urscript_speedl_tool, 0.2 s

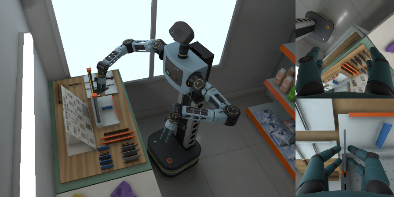R -332 1479 1475, -16 98 -6, 29 -2 -96, 14, tips 18 -16 131, 19 14 131, -19 16 131, -19 -15 131. L 159 1363 995, -12 99 7, -48 0 -87, 112, tips 19 66 131, 19 -66 131, -19 -66 131, -19 66 131. Base. Camera 1611, 2 73 68, 100 -2 0

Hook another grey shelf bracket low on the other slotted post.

speedl(in_tool([0.003, 0.001, -0.032, 0.00, 0.00, 0.00]), a=5) # right
rq_move(222) # right
set_thumb([0.000, 0.000, 0.000]) # right
set_index([0.000, 0.000, 0.000]) # right
set_middle([0.000, -0.005, 0.000]) # right
set_ring([0.000, 0.000, 0.000]) # right
speedl(in_tool([0.000, 0.000, 0.000, 0.00, 0.00, 0.00]), a=5) # left
rq_move(0) # left
set_thumb([0.000, 0.000, 0.000]) # left
set_index([0.000, 0.000, 0.000]) # left
set_middle([0.000, 0.000, 0.000]) # left
set_ring([0.000, 0.000, 0.000]) # left
set_base([0.000, 0.000, 0.00])
